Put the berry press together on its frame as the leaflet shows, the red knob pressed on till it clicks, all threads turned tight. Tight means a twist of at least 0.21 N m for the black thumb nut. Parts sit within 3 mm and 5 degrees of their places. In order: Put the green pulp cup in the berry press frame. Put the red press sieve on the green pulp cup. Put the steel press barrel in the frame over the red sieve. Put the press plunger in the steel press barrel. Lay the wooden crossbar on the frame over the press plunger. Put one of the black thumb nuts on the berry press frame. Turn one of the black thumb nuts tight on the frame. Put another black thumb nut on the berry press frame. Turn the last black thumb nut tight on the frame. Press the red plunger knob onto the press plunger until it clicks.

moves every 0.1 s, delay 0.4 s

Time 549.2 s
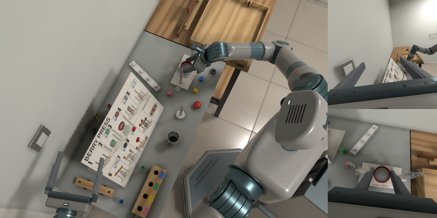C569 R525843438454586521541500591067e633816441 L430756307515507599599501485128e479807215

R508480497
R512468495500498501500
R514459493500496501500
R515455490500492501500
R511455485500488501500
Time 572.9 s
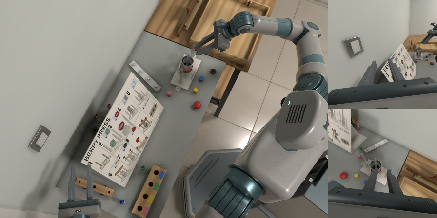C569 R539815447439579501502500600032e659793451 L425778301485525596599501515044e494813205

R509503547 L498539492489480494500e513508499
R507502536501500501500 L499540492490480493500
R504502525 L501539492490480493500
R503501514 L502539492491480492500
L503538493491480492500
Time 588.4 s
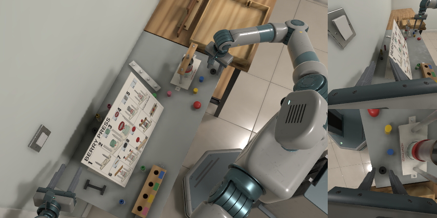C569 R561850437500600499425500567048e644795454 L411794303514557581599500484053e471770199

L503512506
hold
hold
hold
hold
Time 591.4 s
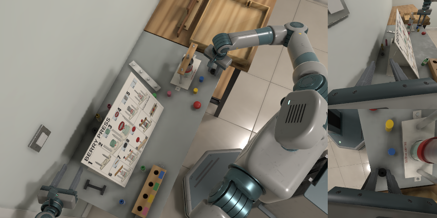C569 R561857437500600500425500566028e645797453 L409810307513557581599500484053e470780205

R495456503500459500500 L501499500
R490453506500446500500
R484452510499438500500
R479454513499435500500
R474456516499434500500 L502499500
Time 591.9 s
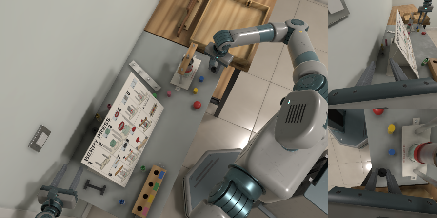C569 R561849437500600500418500557028e644793455 L409810307513557581599500484053e470780205

R471460517500435500500
R468464518500436500500e465472509
R467467519501437500500e468456511
R468472519501443501500e474448511
R470476519501454501500e476458507
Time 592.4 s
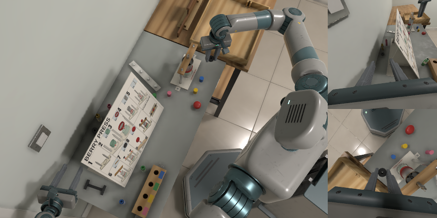C569 R554829442500600499404500471028e635781460 L409810307513557581599500484053e470780205

R475485516500468501500
R482496511500482501500
R490504507
R496505503
hold
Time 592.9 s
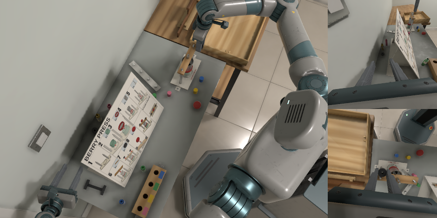C569 R539815450501600500463500407028e622764465 L409810307513557581599500484053e470780205

hold
hold
R501500500
R501502500
R501504500
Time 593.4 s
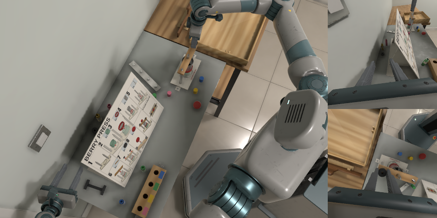C569 R534815453500600500478500402028e618763465 L409810307513557581599500484053e470780205

R501506500
R501507500
R502508500
R502508501
R502507500500504500500
R501503500500523500500
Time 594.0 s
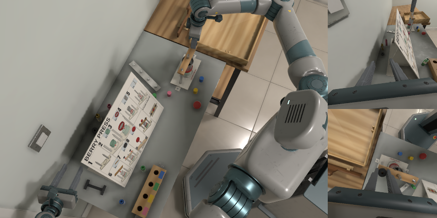C569 R534817453500600500478500402028e617763465 L409810307513557581599500484053e470780205

R501501500500545500500
R502501500500561500500
R502501500500567500500
R502501500500569500500
R502501500500569500500
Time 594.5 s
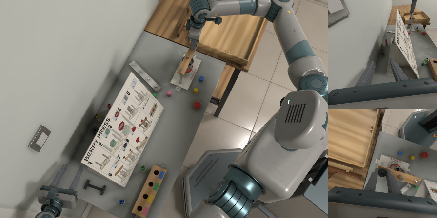C569 R534820453500600500470500404028e618765464 L409810307513557581599500484053e470780205

R502501500500569500500
R503501500500569500500
R503501500500570500500
R503501500500570500500
R503501500500570500500
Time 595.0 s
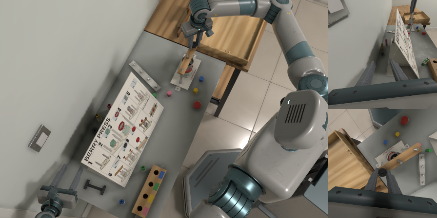C569 R534820453500600500404500470028e617767464 L409810307513557581599500484053e470780205

R503501499500569500500
R503501499500569500500
R503501499500569500500
R503501499500569500500
R503501499500569500500
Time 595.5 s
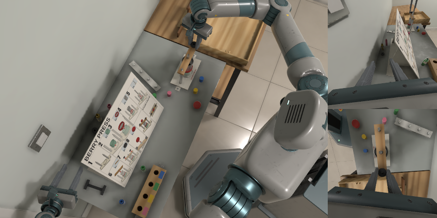C569 R534820453500600500427500568028e617770463 L409810307513557581599500484053e470780205

R503501499500569500500
R502501499500570500500
R502501498500570500500
R502501498500570500500
R502501498500569500500
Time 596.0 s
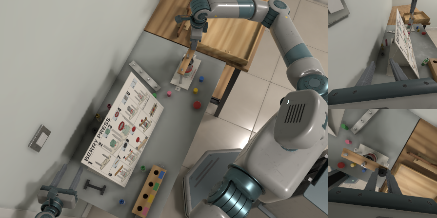C569 R534820453499600500521500598028e617774462 L409810307513557581599500484053e470780205

R502501498499569500500
R502501499499569500500
R502501499499569500500
R501501499499569500500
R501501499499565500500
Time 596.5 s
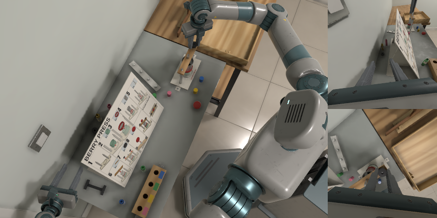C569 R534820453499600501595500530028e616778461 L409810307513557581599500484053e470780205

R501501499500546500500
R501501499500524500500
hold
hold
hold
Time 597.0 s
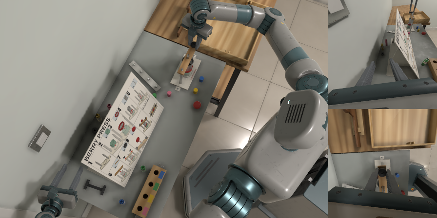C569 R534820453500600500575500434028e614782459 L409810307513557581599500484053e470780205

R501501499499500500510
hold
hold
hold
R502499500500496500500
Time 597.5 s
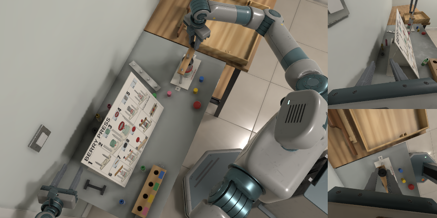C569 R534820453500600500560500420028e613784459 L409810307513557581599500484053e470780205

R502498500501477500500e507477509
R502498500500455501500e512454516
R502497501500439501500e513447517
R503498501499433500500
R503498500499432500500
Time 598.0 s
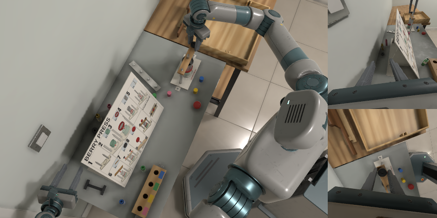C569 R534820453500600500561500421038e613784459 L409810307513557581599500484053e470780205

R502498500499432500500
R502499501500432501500e502490502
R501498501500431501500
R502498500500431501500
R502499500500431500500
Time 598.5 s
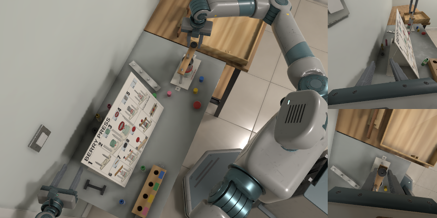C569 R534820453500600500600500492038e617768464 L409810307513557581599500484053e470780205

R501499500500432500500
R501499500500432500500
R501499500500432500500
R502500500500431500500
R502500500500431500500
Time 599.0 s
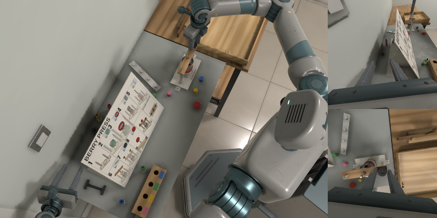C569 R534819453500600500557500582038e618765464 L409810307513557581599500484053e470780205

R501499500499431500500
R501499500499431500500
R501499500500431500500
R501500500500432500500
R501499500500432500500
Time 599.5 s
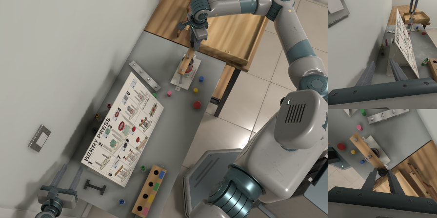C569 R534820453500600501458499591038e618763465 L409810307513557581599500484053e470780205

R502499500500432500500
R502499500500431500500e500493501
R502500500500431500500
R501499500500431500500
R501499500500432500500
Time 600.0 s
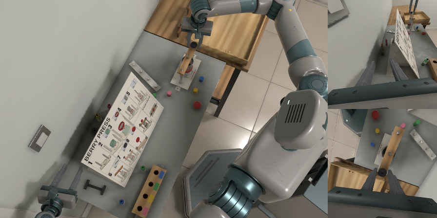C569 R534819453500600500400500510038e618761465 L409810307513557581599500484053e470780205

R502499500500435500500
R502500500500454500500
hold
hold
R501499500
